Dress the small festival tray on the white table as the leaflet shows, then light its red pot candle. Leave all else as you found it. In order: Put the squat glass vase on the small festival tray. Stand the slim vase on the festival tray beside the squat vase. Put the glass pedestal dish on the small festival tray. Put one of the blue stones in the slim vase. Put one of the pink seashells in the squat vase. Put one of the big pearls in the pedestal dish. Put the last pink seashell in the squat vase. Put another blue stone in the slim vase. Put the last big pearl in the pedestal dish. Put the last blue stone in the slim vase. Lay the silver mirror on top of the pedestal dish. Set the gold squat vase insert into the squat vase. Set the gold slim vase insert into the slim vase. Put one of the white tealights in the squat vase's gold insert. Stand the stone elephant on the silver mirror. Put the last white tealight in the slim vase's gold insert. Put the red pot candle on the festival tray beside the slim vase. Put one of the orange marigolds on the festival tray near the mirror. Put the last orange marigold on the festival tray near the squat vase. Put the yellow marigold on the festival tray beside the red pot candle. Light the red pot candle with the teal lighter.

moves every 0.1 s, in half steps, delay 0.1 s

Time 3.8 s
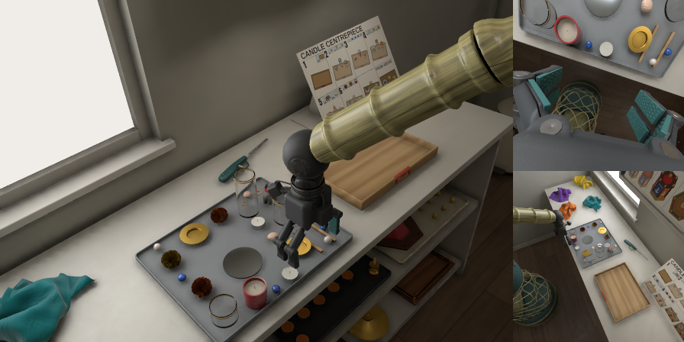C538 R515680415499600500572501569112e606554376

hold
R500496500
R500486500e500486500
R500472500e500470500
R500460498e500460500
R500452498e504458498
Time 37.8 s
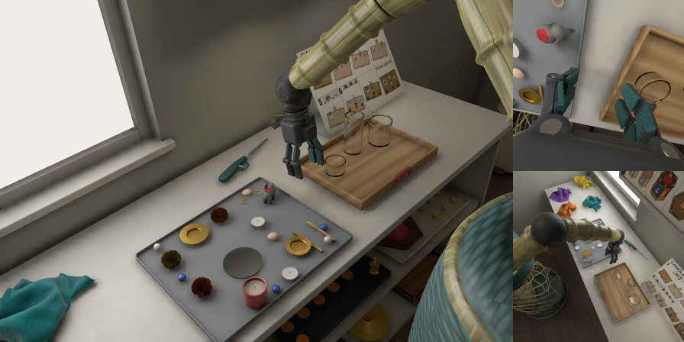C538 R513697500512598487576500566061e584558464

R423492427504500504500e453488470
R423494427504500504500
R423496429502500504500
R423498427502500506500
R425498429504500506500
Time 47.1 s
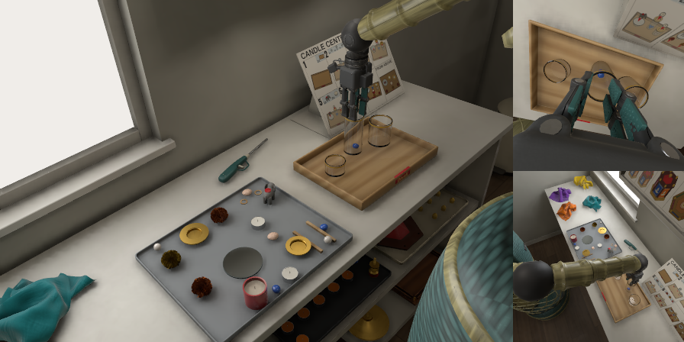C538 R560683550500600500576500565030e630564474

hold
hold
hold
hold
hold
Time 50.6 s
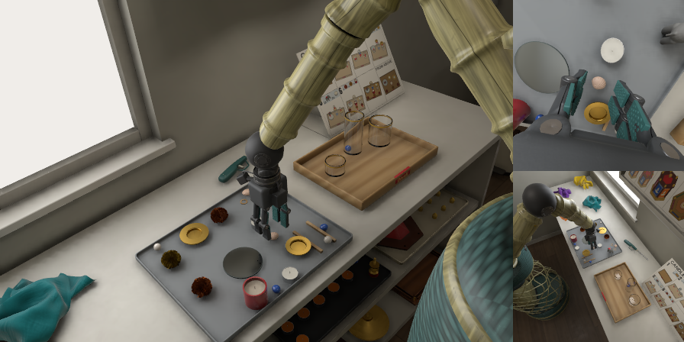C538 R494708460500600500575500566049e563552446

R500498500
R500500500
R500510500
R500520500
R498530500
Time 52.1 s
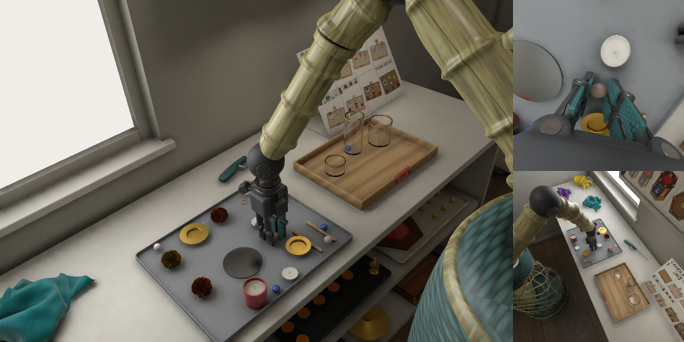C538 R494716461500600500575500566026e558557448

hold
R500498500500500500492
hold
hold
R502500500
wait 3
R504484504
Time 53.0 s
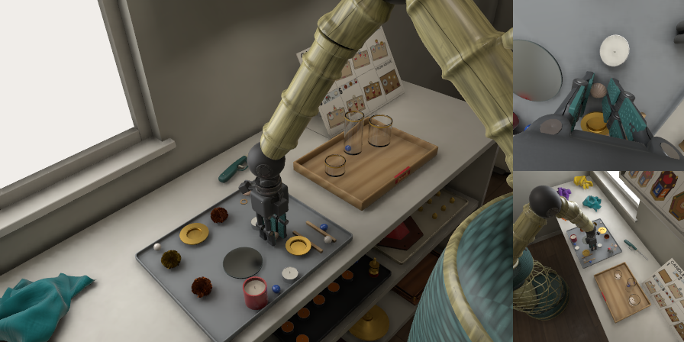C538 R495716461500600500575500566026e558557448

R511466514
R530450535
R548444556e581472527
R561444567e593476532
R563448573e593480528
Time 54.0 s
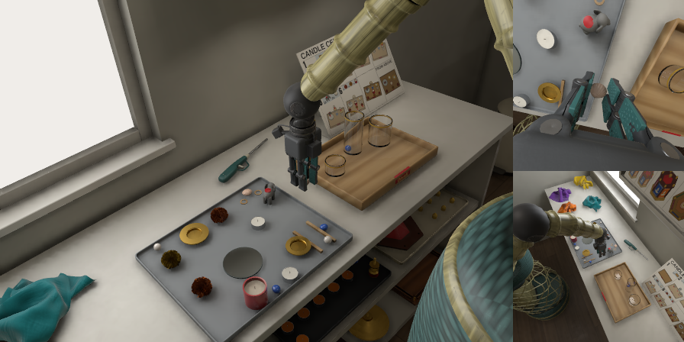C538 R523690493499600500575501566026e601547458

R567462579e577500515
R567464579502502500500e573504513
R567468579e569508513
R567470579e565512513
R568470581e561514513
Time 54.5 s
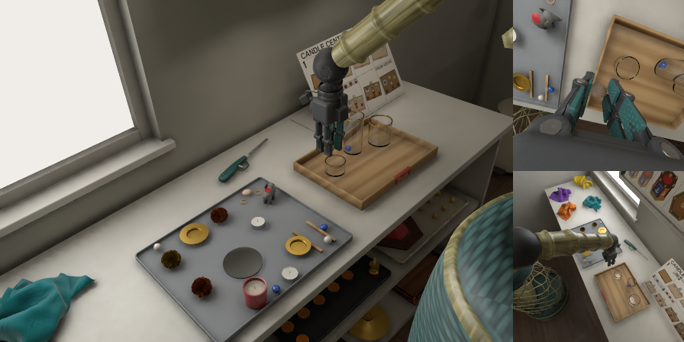C538 R540681513499600500576501566026e622549463

R570474581e557518514
R572478583e551520514
R570484583e547524516
R570490583e543528518
R570500581e537532520
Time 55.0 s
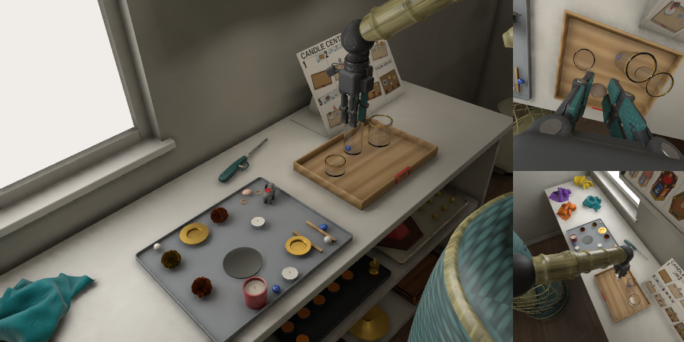C538 R562676538499600500576501565026e637556467

R570510581e531536523
R567528579e523544529
R561546571e517548531
R544564554502502500500e505548534
R528574535e497546532
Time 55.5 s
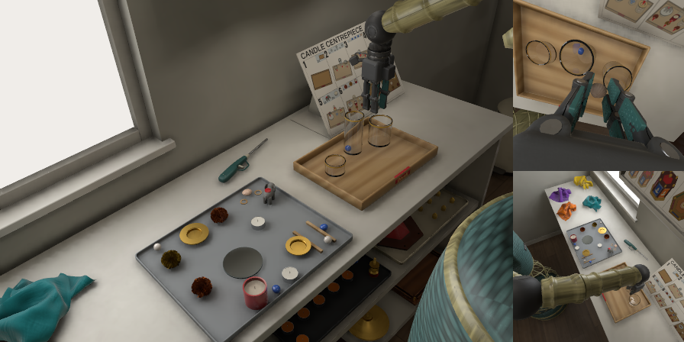C538 R579685558499600499576501565026e643568475

R513560517e493534522
R504540504e495520512
R498516498
R498504496
hold
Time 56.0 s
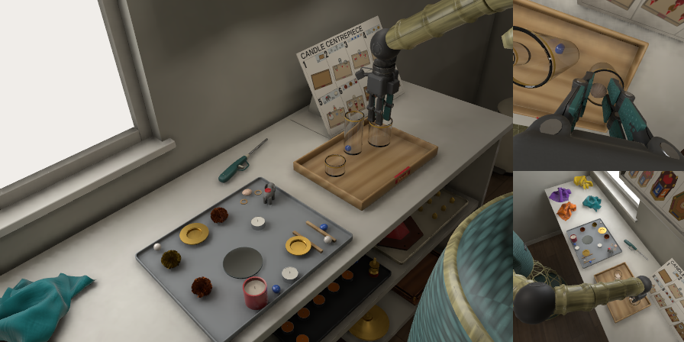C538 R581695560500600500576500565026e642573478

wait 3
R498498498
hold
R498498498
hold
hold
R498498498500500500515
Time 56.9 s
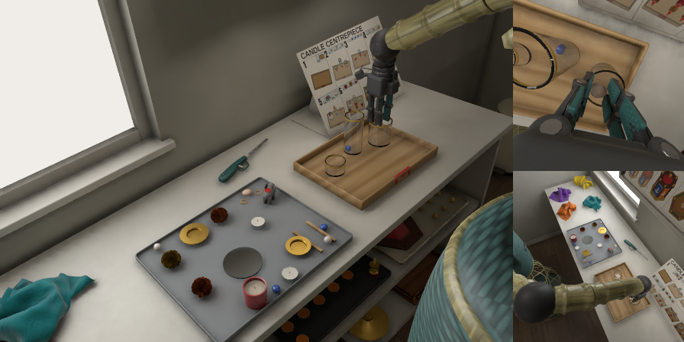C538 R581695560500600500576500565026e642573478

R498500498500500500513
hold
hold
hold
R500498498
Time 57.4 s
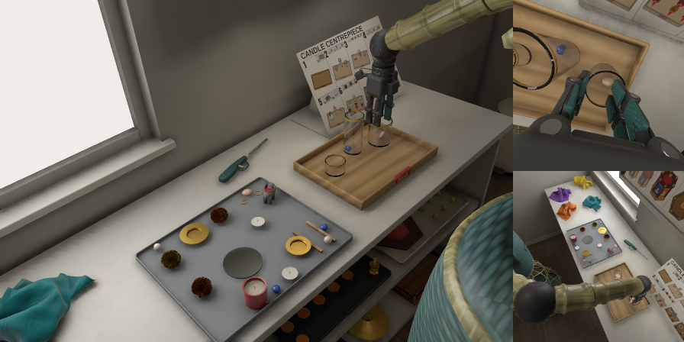C538 R581696560499600500576500565039e642573478

hold
hold
hold
hold
hold
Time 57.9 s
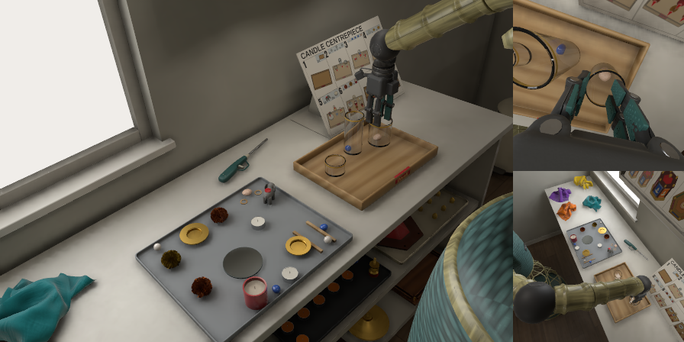C538 R581695560499600500576500565039e642573478

hold
hold
hold
hold
hold
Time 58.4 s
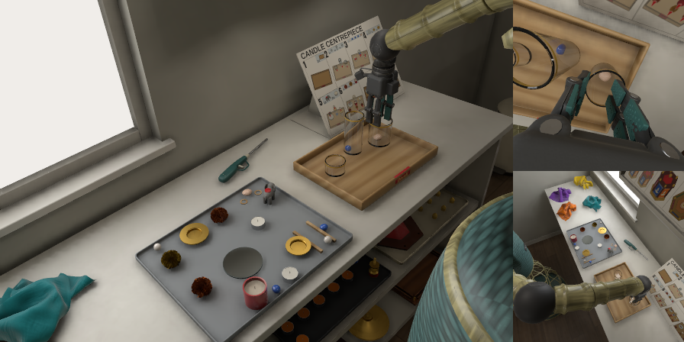C538 R581695560499600500576500565039e642573478

hold
hold
R500480500
R498458498
R488430491
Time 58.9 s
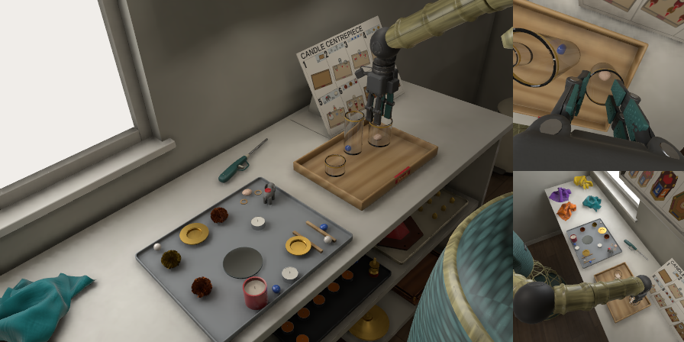C538 R581691560499600500576500565039e643571477

R473414479e501460474
R451418466500500498500e487458475
R432436453
R420456445
R413470440
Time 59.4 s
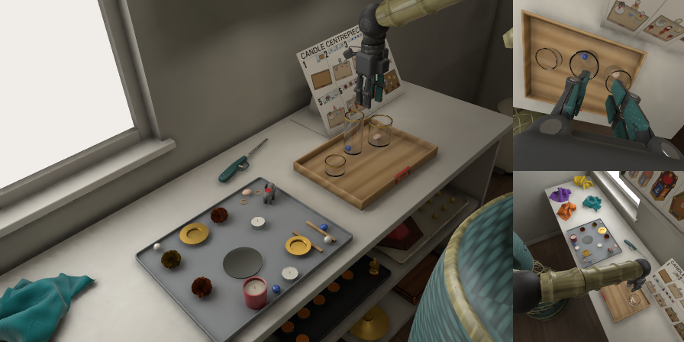C538 R564672549500600501576500565039e637559470

R409480438e451474486
R409490438
R409498440
R407500438
R407502436e440488491
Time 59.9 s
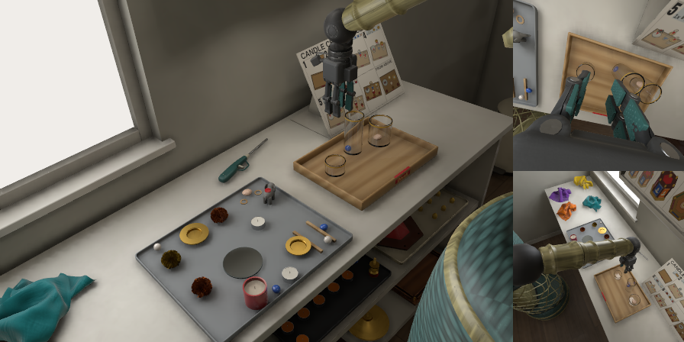C538 R541670534500600501576499565039e620552466

R409508436
R411512440
R411512440
R409514438498498500500e433502489
R409514440e434506491
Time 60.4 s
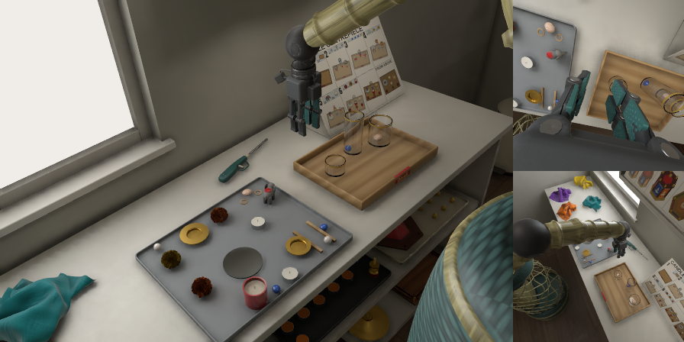C538 R513674515501600500576499565039e601551462

R411518440500500502500e431504487
R409520440e429504483
R411520438e425510483
R411520440e425512483
R411522440e425514481
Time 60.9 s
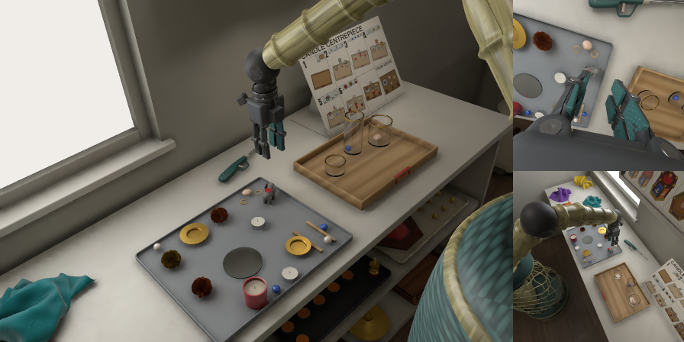C538 R488679498500600500576500565039e580553457

R411526440e425518479
R411526440e425522477
R413526440500498500500e425524477
R413526442
R413530442
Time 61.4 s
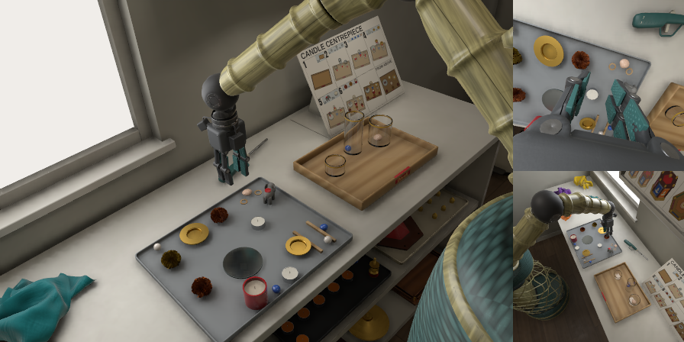C538 R467686484501600500575499566039e559559451

R411532440
R411532440
R413532442e433542475
R415534442
R415536442
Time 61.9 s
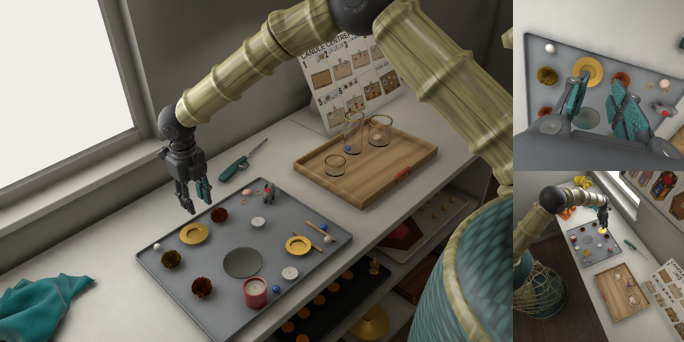C538 R442695468501600500575499566039e538570442

R416538444
R420540447
R432540453
R455534468
R473524483
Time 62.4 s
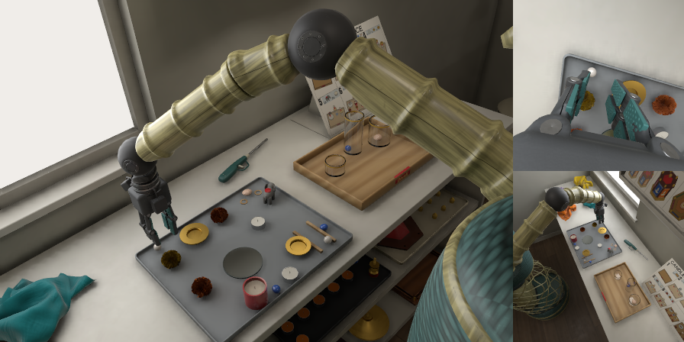C538 R423705455501600500575499566039e522583434

R490512494
hold
hold
hold
hold
hold
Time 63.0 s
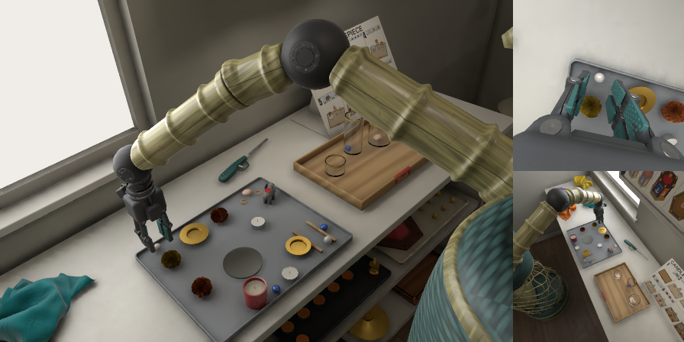C538 R421707454500600500575500566039e521585433

R502500502
hold
hold
hold
R500510496
R502522496e498514508
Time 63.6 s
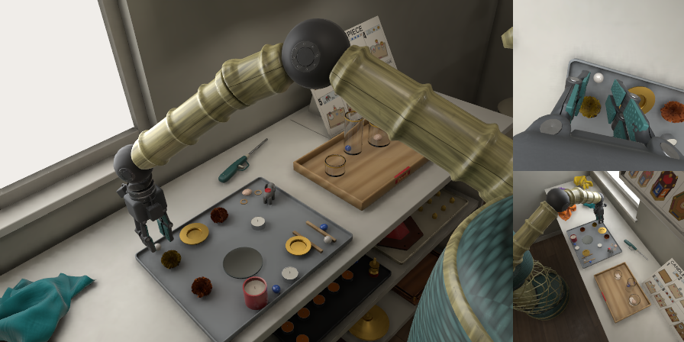C538 R422707454500600500575500566039e521585433

R502532496
R500534498
R500526498
R500514498
R500506500
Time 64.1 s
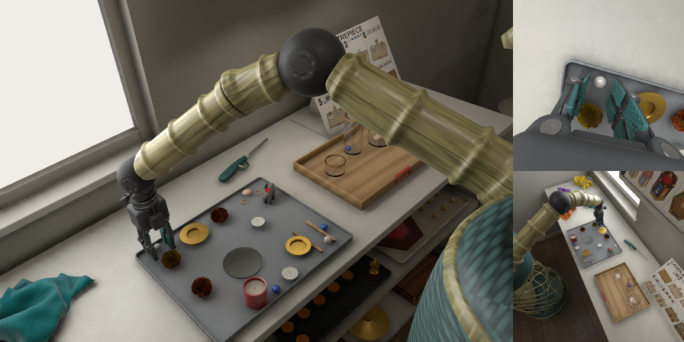C538 R422715453500600500575500566039e519590434

hold
hold
R500498500500498500474
hold
hold
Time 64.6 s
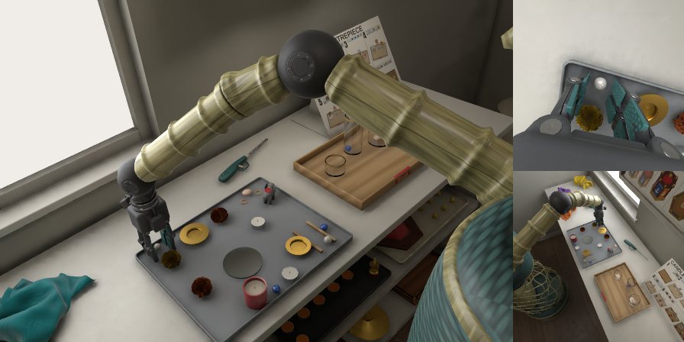C538 R422715453500600500575500567031e519590434

hold
hold
hold
R502482500500500500493
R502464500500500500504
R500452500
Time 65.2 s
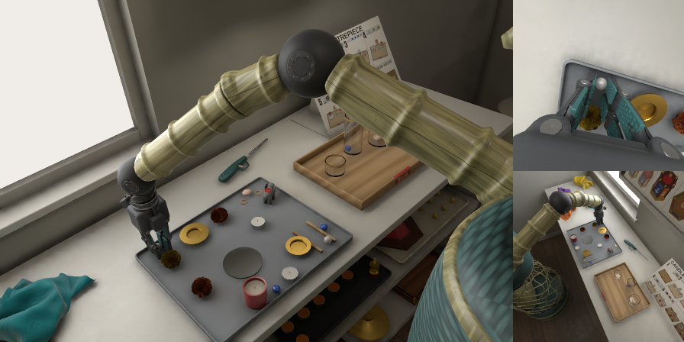C538 R422713454500600500575500567018e520587434

R504452502
R527462513
R553478528
R574484543
R588486550498502500500e564456543
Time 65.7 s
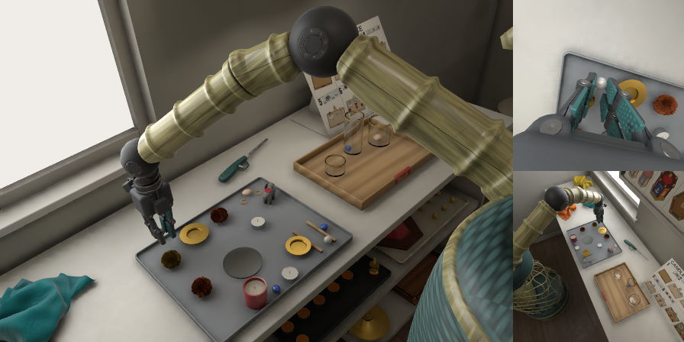C538 R430703458500600500575500567018e529577437

R594488554e568458545
R594490554e566460537
R594490554e566464535
R594490552e568466535
R594492554e567470533
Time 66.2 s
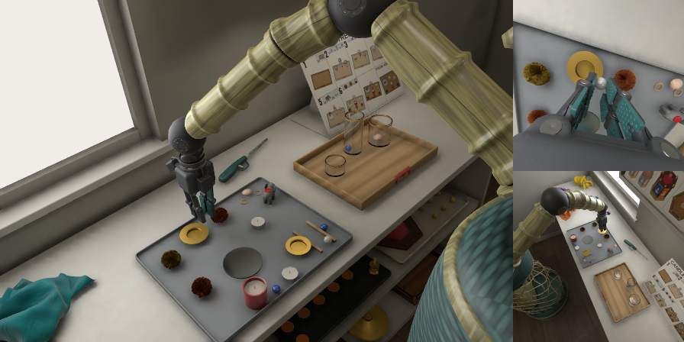C538 R456700472499600500575501566018e548566448

R594492554e567474531
R592492552e569476531
R592492552e569478529
R594494554e569482527
R594496554e571484527
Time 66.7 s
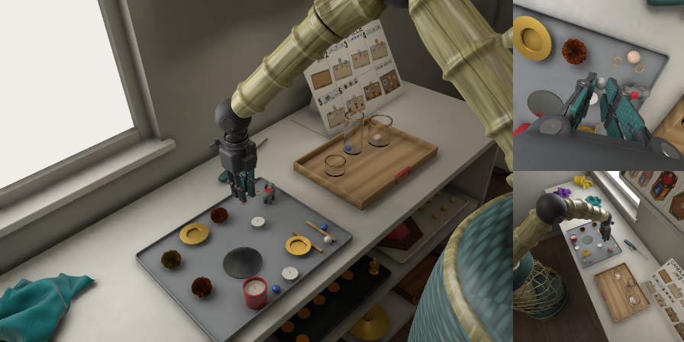C538 R482699487500600500575501566018e567559457

R594496554e571486527
R592496552502502500500e571488525
R592498552
R594500552
R592500554500500498500
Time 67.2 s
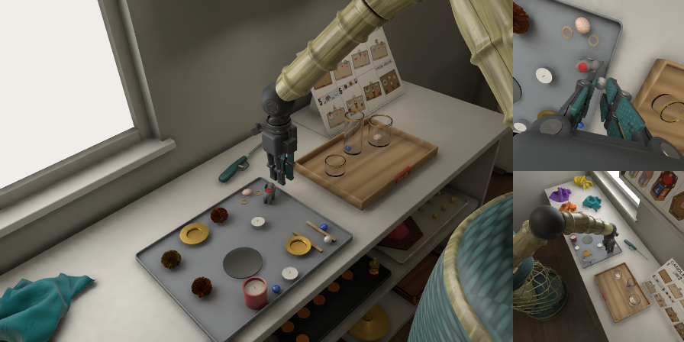C538 R510698503499600500576500565018e588556464

R594504554e573504523
R592506554
R592510552
R584516546
R574522541e551516522
